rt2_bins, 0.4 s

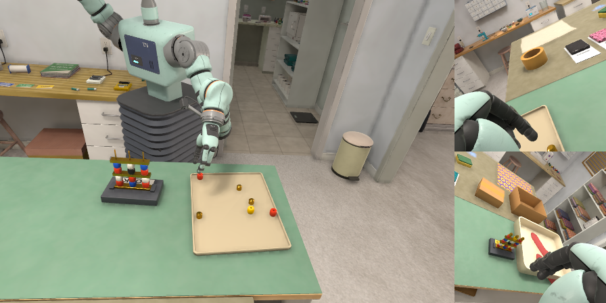R 406 4 474, 0 0 -100, 100 0 0, 81, tips 13 -10 103, 18 89 104, 3 90 105. L 425 575 123, 31 -15 -94, -60 -80 -7, 22, tips 13 -14 104, 13 -60 105, 5 -36 62. Base. Camera 882 936 536, -73 -44 -53, -56 82 9

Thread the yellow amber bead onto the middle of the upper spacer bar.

0 128 128 128 128 128 128 0 128 128 128 128 128 128 128 128 128 94 184 109 100 98 167 200 128 128 128 127 124 129 128 128 130 128 128 128
